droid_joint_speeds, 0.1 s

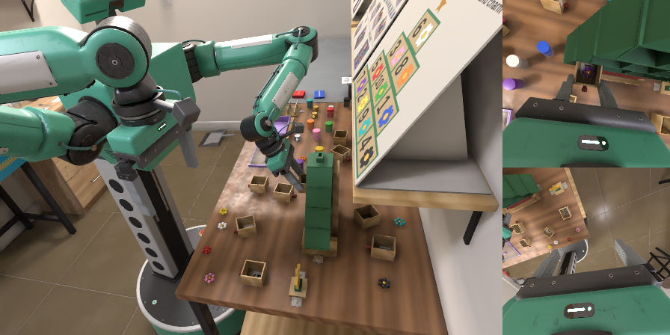R joints -14 129 31 112 -51 86 -144, 461 -350 400, 0 0 -100, 0 -100 0, 110. L joints 93 21 -107 117 56 -85 112, 538 39 108, 50 10 -86, 18 -98 -1, 47. Torso joints 614. Base. Camera 781 -629 697, -41 69 -59, 90 41 -14

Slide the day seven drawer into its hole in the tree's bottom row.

[0.00, 0.00, 0.00, 0.00, 0.00, 0.00, 0.00, 0.00, 0.00, 0.02, 0.01, -0.05, 0.00, 0.03, -0.06, 0.66, 0.000, 0.000, 0.000, 0.00]
